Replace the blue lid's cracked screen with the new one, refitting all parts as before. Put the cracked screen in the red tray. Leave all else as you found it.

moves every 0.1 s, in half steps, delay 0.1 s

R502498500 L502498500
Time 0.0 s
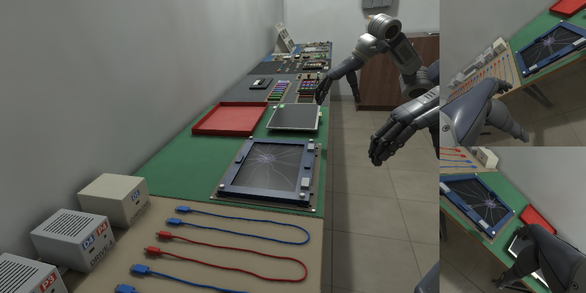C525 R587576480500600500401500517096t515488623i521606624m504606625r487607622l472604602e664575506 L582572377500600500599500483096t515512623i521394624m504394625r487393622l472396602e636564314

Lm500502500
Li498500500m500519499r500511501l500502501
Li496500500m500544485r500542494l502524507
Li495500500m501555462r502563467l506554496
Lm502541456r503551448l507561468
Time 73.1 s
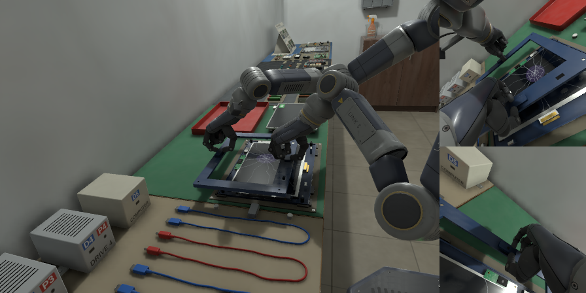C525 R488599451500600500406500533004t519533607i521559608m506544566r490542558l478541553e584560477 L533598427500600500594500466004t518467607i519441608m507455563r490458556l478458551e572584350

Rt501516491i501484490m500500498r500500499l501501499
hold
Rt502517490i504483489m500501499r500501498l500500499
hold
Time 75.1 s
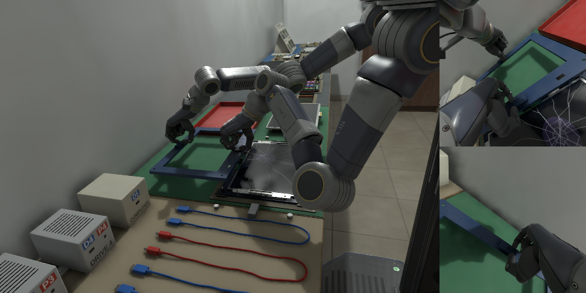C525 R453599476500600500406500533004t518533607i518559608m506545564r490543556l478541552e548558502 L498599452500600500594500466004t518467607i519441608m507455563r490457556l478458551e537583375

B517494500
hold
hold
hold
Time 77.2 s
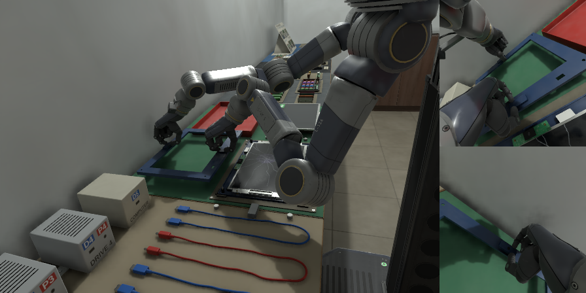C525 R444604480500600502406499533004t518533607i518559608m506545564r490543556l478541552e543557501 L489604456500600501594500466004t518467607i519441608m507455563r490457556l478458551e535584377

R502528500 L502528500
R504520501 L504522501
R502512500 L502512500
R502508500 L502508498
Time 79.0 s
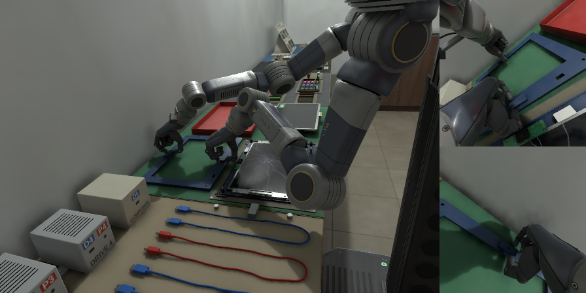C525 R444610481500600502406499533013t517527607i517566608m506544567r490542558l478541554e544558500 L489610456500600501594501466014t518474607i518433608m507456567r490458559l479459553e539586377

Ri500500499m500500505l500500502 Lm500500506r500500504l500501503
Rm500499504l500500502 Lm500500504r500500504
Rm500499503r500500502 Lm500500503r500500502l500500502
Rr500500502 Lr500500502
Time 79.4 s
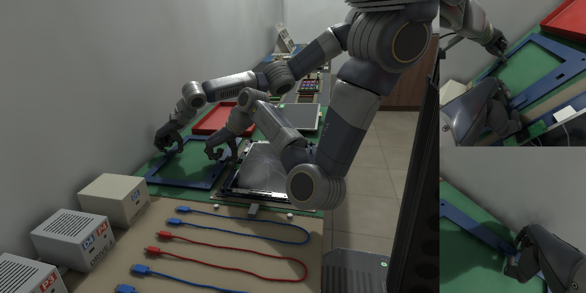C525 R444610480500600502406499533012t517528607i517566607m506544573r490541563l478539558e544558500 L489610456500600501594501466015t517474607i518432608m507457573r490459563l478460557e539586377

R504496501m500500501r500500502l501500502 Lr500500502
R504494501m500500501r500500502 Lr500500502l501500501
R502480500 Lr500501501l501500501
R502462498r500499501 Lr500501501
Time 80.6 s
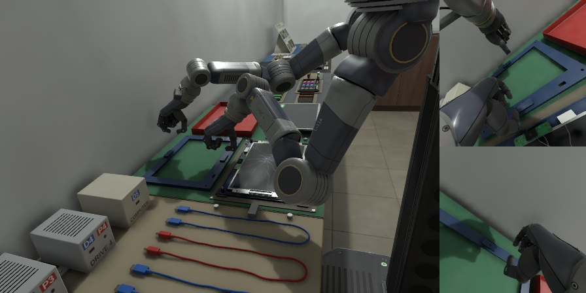C525 R451594488499600502406499533012t518528607i517566607m506543574r490540566l479539559e546559508 L489599456500600501594501467015t517474607i518432608m507457574r490460566l478461560e533583378

R568500582e561538556 L510470534500524500500
R569500580e563536546 L515486564500546500500
R569500580498500498500e564532540 L518496579500556500500
R568500582e562528536 L521498583500558500500
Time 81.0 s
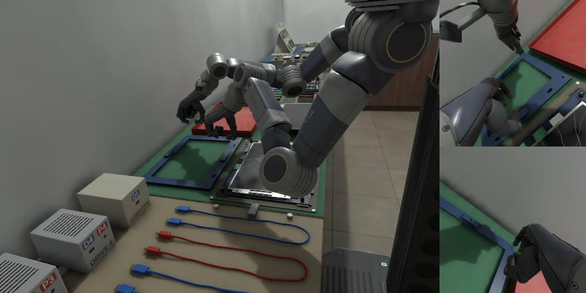C525 R467594509499600501406499533012t518528607i517566607m506543574r490540566l479539559e563569523 L492594468500600501581500441015t517474607i518432608m507457574r490460566l478461560e524577382

R568500582 L521500583500560500500
R569500580 L521498583500560500500
R567500580 L519498581502560500500
R567498580 L519500581502560500500
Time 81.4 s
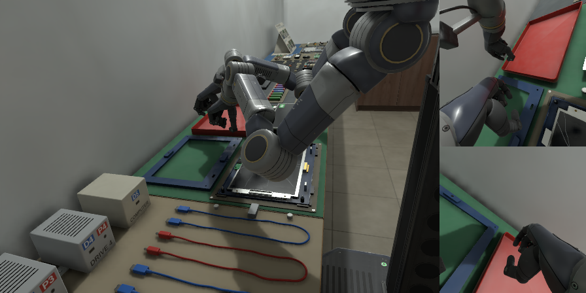C525 R482594527500600501406499533012t518528607i517566607m506543574r490540566l479539559e578575528 L496594486501600500547500412015t517474607i518432608m507457574r490460566l478461560e516570390

R567498580e556514515 L518500577502560500500
R563500575e552510514 L517500570502560500500
R557500566e545508508 L513500559502560502500
R549498556e535506507 L511500551502560500500
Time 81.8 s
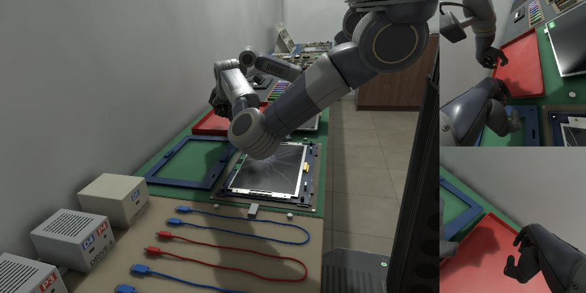C525 R495594544500600501406499533012t518528607i517566607m506543574r490540566l479539559e590578531 L500594502500600499504499400015t517474607i518432608m507457574r490460566l478461560e511562402

R540498546498500500500 L509498540502558500500
R530498534 L509498530502554500500
R517498517 L507498516502534500500
hold
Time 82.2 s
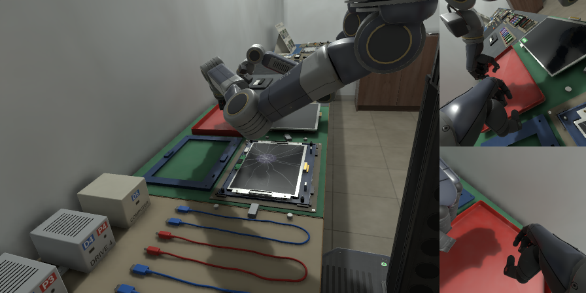C525 R502594551500600500406500533012t518528607i517566607m506543574r490540566l479539559e594579531 L501594509500600500469500405015t517474607i518432608m507457574r490460566l478461560e510556411

L501500496500502500500
hold
R500498498
hold
hold
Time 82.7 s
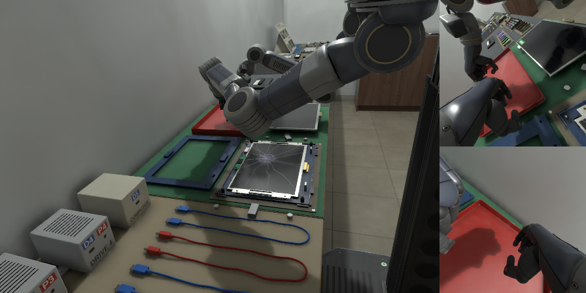C525 R502594551500600500406500533012t518528607i517566607m506543574r490540566l479539559e594579531 L501594509500600500467500406015t517474607i518432608m507457574r490460566l478461560e510556413

L501498496
L499498494
hold
hold
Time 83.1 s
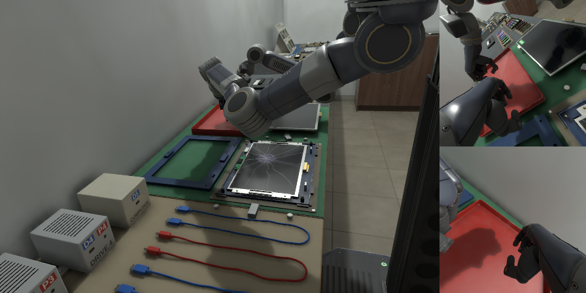C525 R502594552500600500406500533012t518528607i517566607m506543574r490540566l479539559e594579531 L501594509500600500467500406015t517474607i518432608m507457574r490460566l478461560e510556412

hold
L502500498 B497501500
B487504500
L503498496 B473509500
Li500501500 B460513500
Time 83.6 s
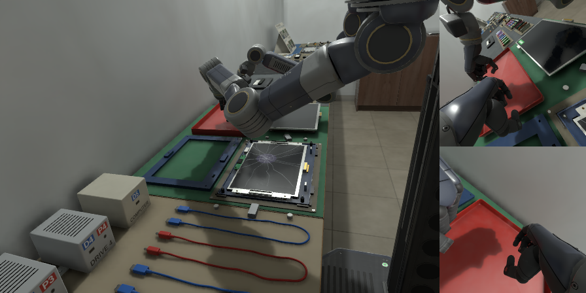C525 R504595550500600499406501533012t518528607i517566607m506543574r490540566l479539559e599579528 L503595508501600500467500406015t517474607i518432608m507457574r490460566l478461560e515556409

L510492490502500502500 B451516501
B445518501
B443519501
B446518500
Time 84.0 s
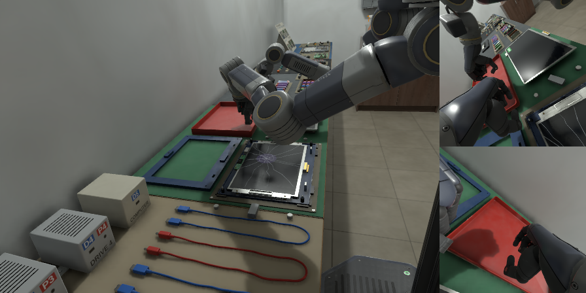C525 R521594537500600500406500533012t518528607i517566607m506543574r490540566l479539559e613579517 L520594494500600500467500406014t517474607i518433608m507457574r490460566l478461560e529556397

B453515500
B463512500
B475508501
B488504501
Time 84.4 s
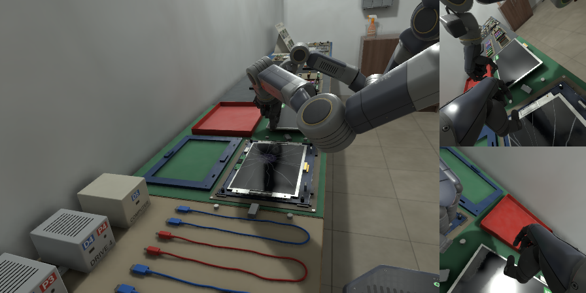C525 R538594523500600500406500533012t518528607i517566607m506543574r490540566l479539559e630579503 L537594480500600500467500406014t517474607i518433608m507457574r490460566l478461560e547556384

hold
hold
hold
L505496497
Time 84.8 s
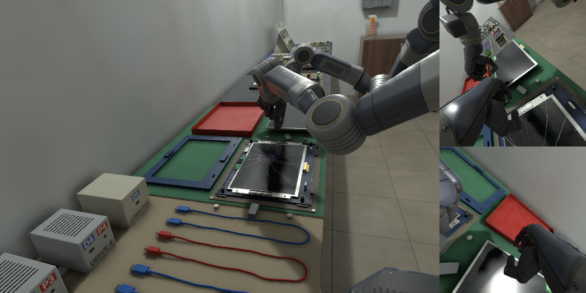C525 R539595522500600500406500533012t518528607i517566607m506543574r490540566l479539559e632579502 L539595479500600500467500406014t517474607i518433608m507457574r490460566l478461560e549556382

hold
hold
hold
hold
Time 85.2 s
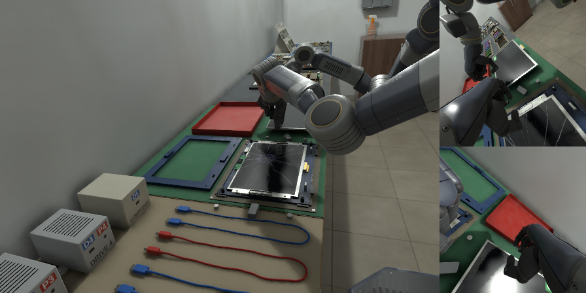C525 R540594521500600500406500533012t518528607i517566607m506543574r490540566l479539559e633579501 L539594479500600500467500406014t517474607i518433608m507457574r490460566l478461560e549556382

hold
hold
hold
hold
hold
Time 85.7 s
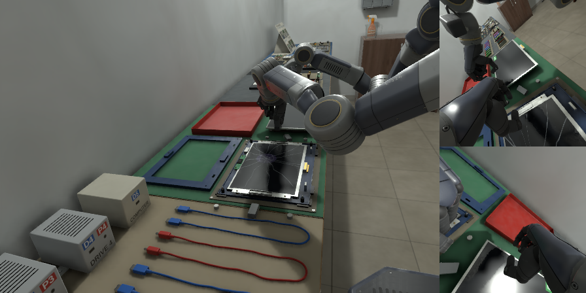C525 R540594521500600500406500533012t518528607i517566607m506543574r490540566l479539559e633579501 L539594479500600500467500406014t517474607i518433608m507457574r490460566l478461560e549556382

hold
L502516498
L502532498
L502540498
L500538500
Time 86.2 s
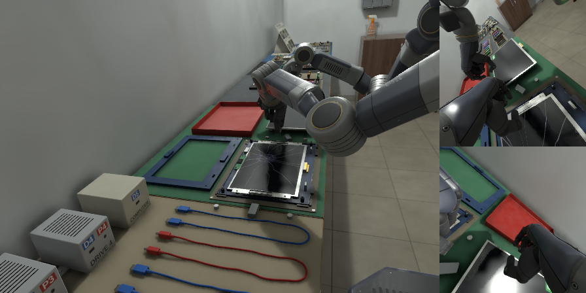C525 R540594521500600500406500533012t518528607i517566607m506543574r490540566l479539559e633579501 L539599479500600500467500406014t517474607i518433608m507457574r490460566l478461560e550558382

L502538498
L502536498
L500530498
L500518498
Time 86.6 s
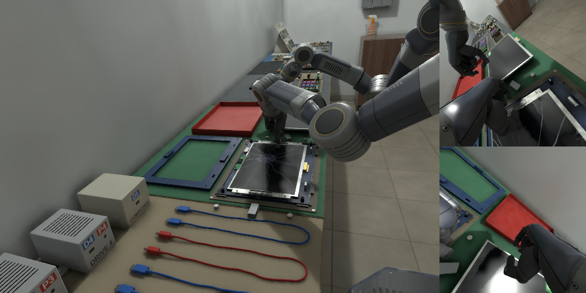C525 R540594521500600500406500533012t518528607i517566607m506543574r490540566l479539559e633579501 L539608479500600500467500406014t517474607i518433608m507457574r490460566l478461560e553561383

L500510498
L502508498
hold
hold
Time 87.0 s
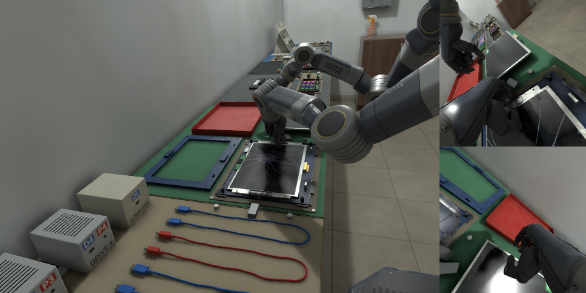C525 R540594521500600500406500533012t518528607i517566607m506543574r490540566l479539559e633579501 L539610479500600500467500406014t517474607i518433608m507457574r490460566l478461560e553562383

Lt500496500i500504500
Lt500495500i500505500
Li500505500
Li500505500
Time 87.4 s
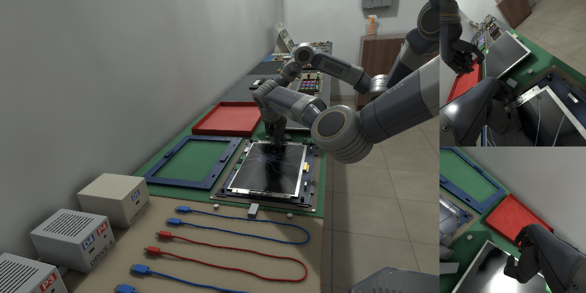C525 R540594521500600500406500533012t518528607i517566607m506543574r490540566l479539559e633579501 L539610479500600500467500406008t517470606i518437608m507457574r490460566l478461560e553562383

Lt501498500i501505500
Lt501498500i501505500
Lt501500500i500501500
Lt500498499i500503498r500500499l501499499
Lt501494497i501506496m500500497r500500497l501500497
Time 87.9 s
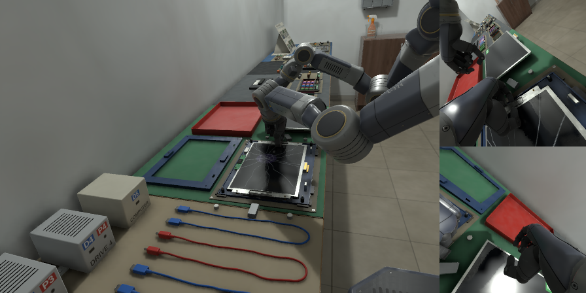C525 R540594521500600500406500533012t518528607i517566607m506543574r490540566l479539559e633579501 L539610479500600500467500406006t518469607i518440608m507457574r490460566l478461560e553562383

Lt501492496i502508495
Lm500500497r500500497l501500497
L500494498t501492496i502510495m500500497r500500497l501500497
L500490498t500492496m500500497r500500497
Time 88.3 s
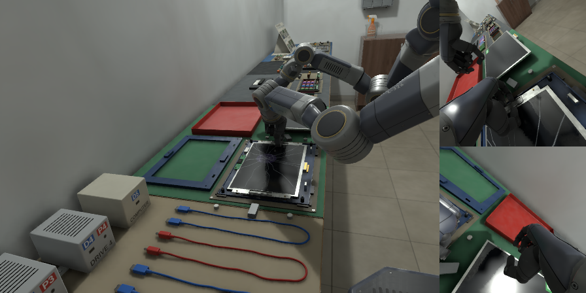C525 R540594521500600500406500533012t518528607i517566607m506543574r490540566l479539559e633579501 L539610479500600500467500406005t518468607i519440608m507457571r490460563l479461556e553561383

L502484498m500500497r500500497l500500498
L503478496
L501474496i501510495m500500497r500499497l500499498
L497470493500498500500
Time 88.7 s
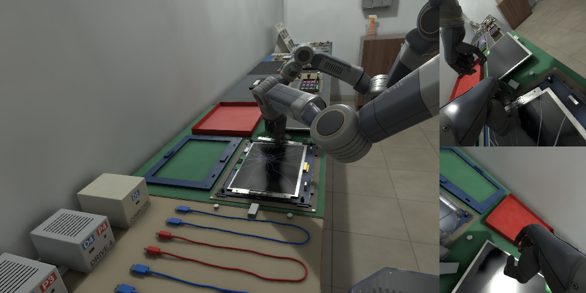C525 R540594521500600500406500533012t518528607i517566607m506543574r490540566l479539559e633579501 L539607479500600500467500406005t518468607i519440608m507457567r491460560l479461554e552560383

L487470471500488500500e487498469
L474476442500476500500m500499498r499499498l500499499e487510439
L462488420500468500500e494524422
L458496411500462500500e505532418
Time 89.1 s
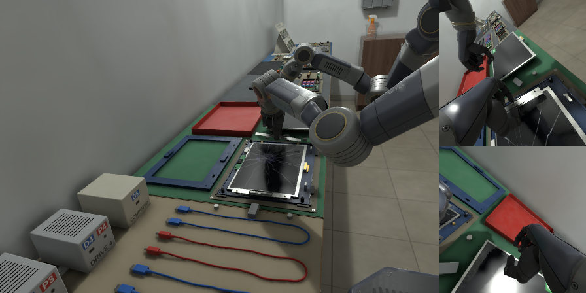C525 R540594521500600500406500533012t518528607i517566607m506543574r490540566l479539559e633579501 L535601471500600500479500402005t518468607i518440608m507456564r490459557l479459552e550563371

L456500406500460500500m500499499r500498499l500499499e513532419
L456500408500460500500e518530424
L456500408500462500500e523528431
L456500408500462500500e528526438
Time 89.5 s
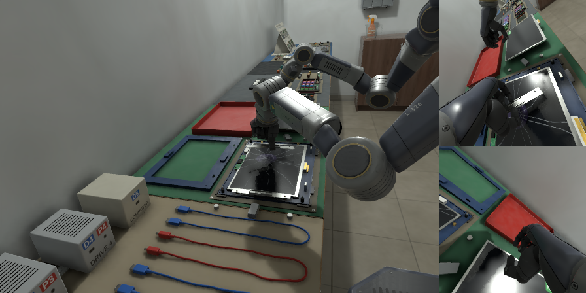C525 R540594521500600500406500533012t518528607i517566607m506543574r490540566l479539559e633579501 L525602451500600501509501400006t518468607i518440608m507455563r490457556l478458551e555570354

L456500408498460500500e531522445
L456500408498460500500e532520451
L456500410500460500500e533518455
L456500408500460500500
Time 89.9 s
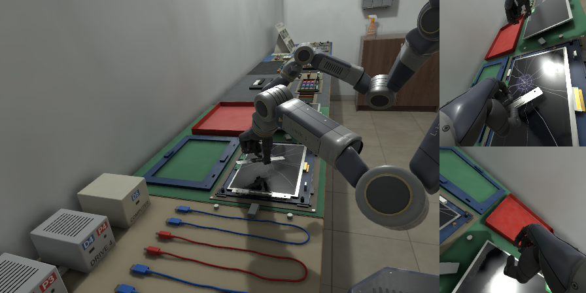C525 R540594521500600500406500533012t518528607i517566607m506543574r490540566l479539559e633579501 L515602431500600501538501408006t518468607i518440608m507455563r490457556l478458551e562575342

L456500408498460500500
L456500410498462500500
L456500410500462500500
L458500411500460500500e523508476
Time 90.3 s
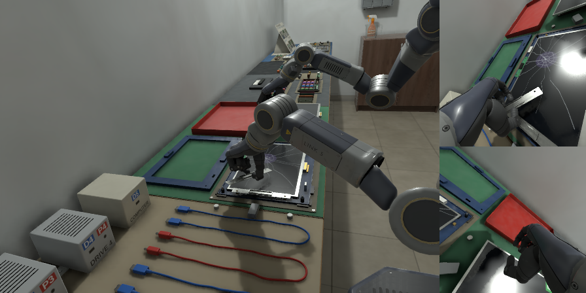C525 R540594521500600500406500533012t518528607i517566607m506543574r490540566l479539559e633579501 L506602412500600500564500423006t518468607i518440608m507455563r490457556l478458551e570579335

L459500413498460500500
L460500417498460500500
L467500429500460500500
L473502440500462500500
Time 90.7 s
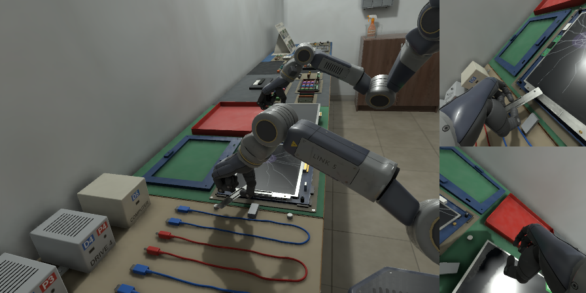C525 R540594521500600500406500533012t518528607i517566607m506543574r490540566l479539559e633579501 L497602393500600500584500446006t518468607i518440608m507455563r490457556l478458551e574580332

L478512455498468502500
L484524466498474502500
L493534482500486500500
L499538494e514508501
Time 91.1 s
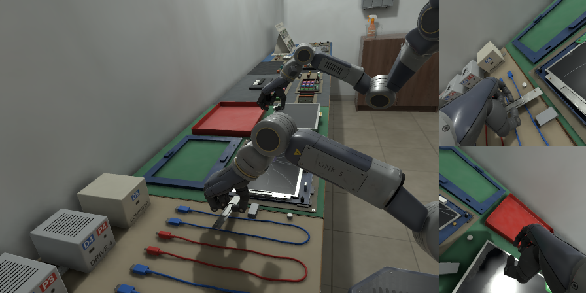C525 R540594521500600500406500533012t518528607i517566607m506543574r490540566l479539559e633579501 L492605384500600500594500465006t518468607i518440608m507455563r490457556l478458551e576582333

L502528498
L502514500
L502508500
L502504500
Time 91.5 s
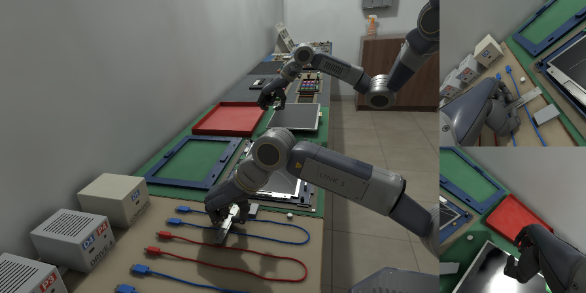C525 R540594521500600500406500533012t518528607i517566607m506543574r490540566l479539559e633579501 L492611384500600500594500467006t518468607i518440608m507455563r490457556l478458551e579583333

hold
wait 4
L502498500
hold
hold
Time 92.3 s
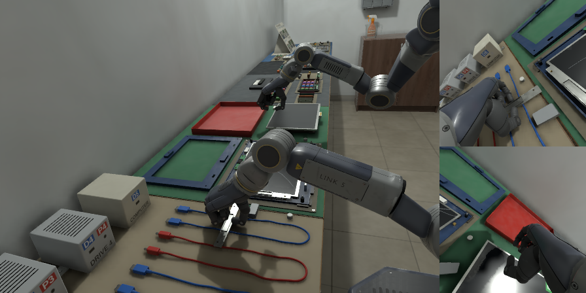C525 R540594521500600500406500533012t518528607i517566607m506543574r490540566l479539559e633579501 L492612384500600500594500467006t518468607i518440608m507455563r490457556l478458551e579583333

hold
R492498456500484500500t500498500i500502500 Lt500496498i501505498
R482498413500468500500 Lt499500500i500501500
R479500396500464500500i500501500 Lt500502500i500498500
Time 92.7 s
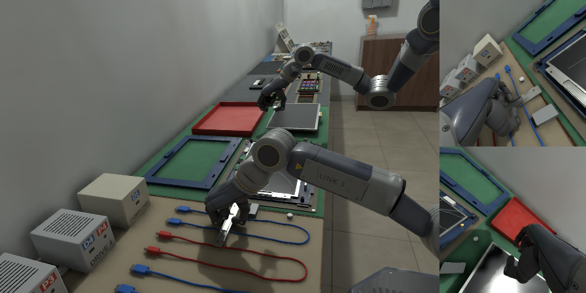C525 R538594515500600500403500525013t518527607i517567607m506543574r490540566l479539559e632579501 L492612384500600500594500467006t518468607i519440609m507455563r490457556l478458551e579583333

R479500396500464500500 Lt500503500i499497500
R478500398500462500500e478494498 L502498500t500505500i499495500
R478498398500462500500e475492501 Lt500508500i499490499m500501504r500501504l500501503
R478498400500462500500e470492498 Lt499506500i499492499m500500506
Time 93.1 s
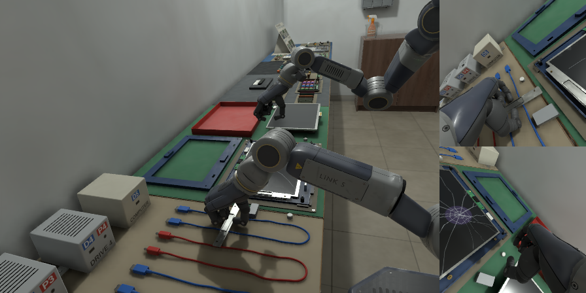C525 R533594490500600500400500494015t518526607i517568607m506544574r490540566l479539559e627579499 L492612384500600500594500467014t518474607i518434608m507455564r490457557l478459551e579583333

R478498398498464500500e464492495 L502496500t499503499m500500506r500502507l501502506
R478498400498464502500e462488495 L502480498m500500506l500501504
R480500399500464502500e458486494 L502462498m500501505r500499503l500500503
R480500399500462500500 L502454500r500500502l500500502
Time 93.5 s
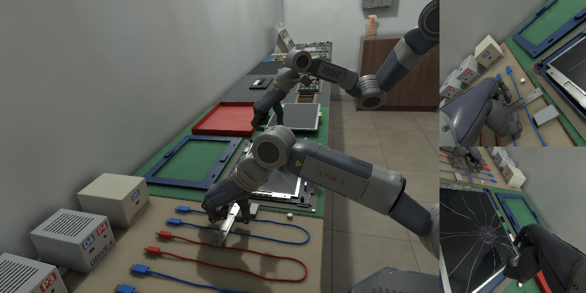C525 R528594468500600500406500466015t518526607i517568607m506544574r490540566l479539559e618577498 L492608384500600500594500467019t517477606i517429608m507456572r490459563l478460557e577582333

R478498400500462500500 L502454500m500501502r500500502
R478498400500464500500 L502454500r500501502
R480500399498464502500 L501454496l500500501
R480498399498464502500 L496460479
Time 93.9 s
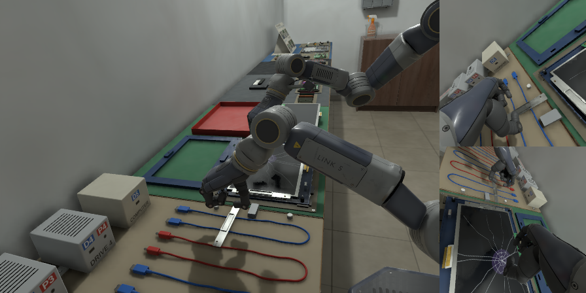C525 R523594448501600501417501444015t518526607i517568607m506544574r490540566l479539559e609573496 L492599384500600500594500467019t517477606i517429608m507457574r490459565l478460558e574580332

R480498401500464500500 L490468457
R478498402500464502500e439466466 L481482429e499486471
R479498405500464502500 L474494408l501501501e506486467
R482498413500462502500 L472498401e508488467
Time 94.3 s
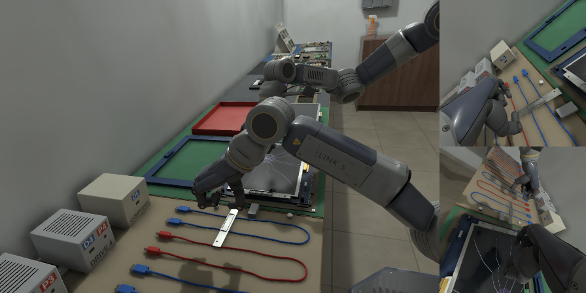C525 R518594426500600501436500423015t518526607i517568607m506544574r490540566l479539559e596567489 L489594372500600500594500467019t517477606i517429608m507457574r490459566l478460559e573577328

R486498422498462500500 L473498405e505486472
R487500437498464500500 L477498416e502486476
R491506451498466502500 L481498429e500486480
R495538473500478502500 L484498444
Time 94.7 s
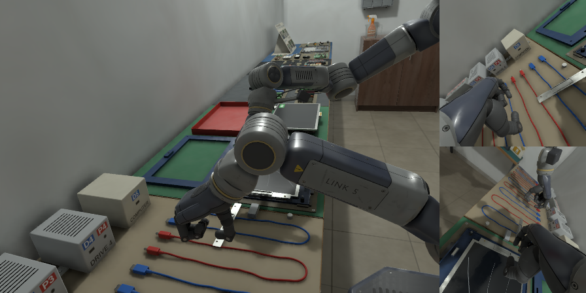C525 R515594410500600500460501408015t518526607i517568607m506544574r490540566l479539559e585560479 L483594352500600500594500466019t517477606i517429608m507457574r490459566l479461560e574574322

R500564488500490500500 L490496457
R502550498 L496498479
hold
hold
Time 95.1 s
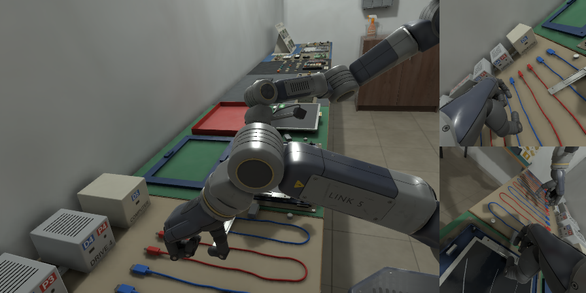C525 R514604407501600500467500406015t518526607i517568607m506544574r490540566l479539559e584561473 L480594345500600500594500466019t517477606i517429608m507457574r490459566l479461560e574573319

R504498501
hold
hold
hold
hold
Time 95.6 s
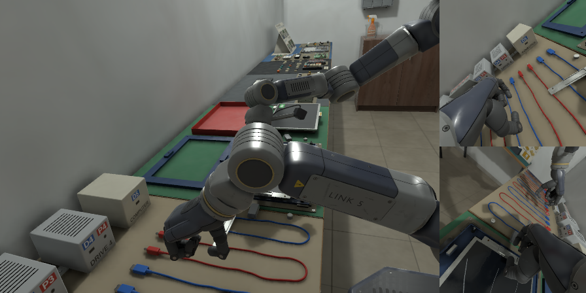C525 R514604407500600500467500406015t518526607i517568607m506544574r490540566l479539559e585561473 L480594345500600500594500467019t517477606i517429608m507457574r490459566l479461560e574573319

hold
R504498503
L504498503
R502498502
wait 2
R504512501
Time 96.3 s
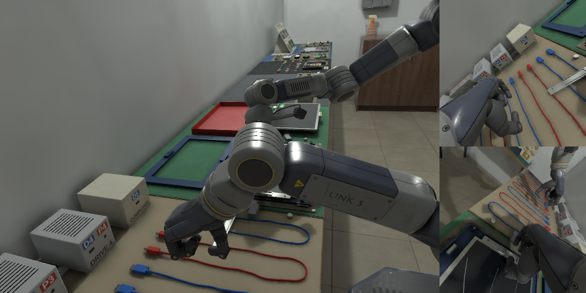C525 R514604407500600500467500406015t518526607i517568607m506544574r490540566l479539559e585561473 L480594345500600500594500467019t517477606i517429608m507457574r490459566l479461560e574573319

R502524500
R502524500
R502518500
R504512503
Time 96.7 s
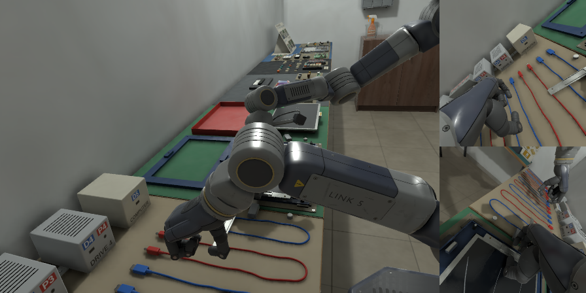C525 R514608407500600500467500406015t518526607i517568607m506544574r490540566l479539559e585562473 L480594345500600500594500467019t517477606i517429608m507457574r490459566l479461560e574573319

R504508503
hold
hold
Rt500504500i500496500
Rt500505500i500495500
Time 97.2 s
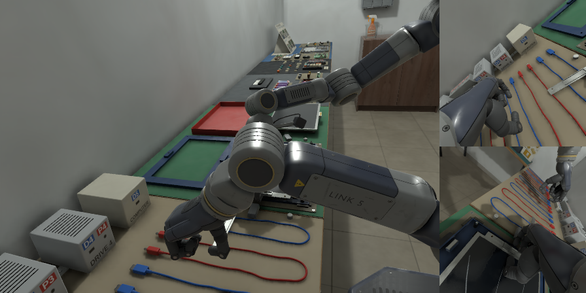C525 R514610407500600500467500406015t517526606i517568607m506544574r490540566l479539559e586563472 L480594345500600500594500467019t517477606i517429608m507457574r490459566l479461560e574573319

hold
Rt500503500i501495500
Ri501495500
Rt500502500i501495500
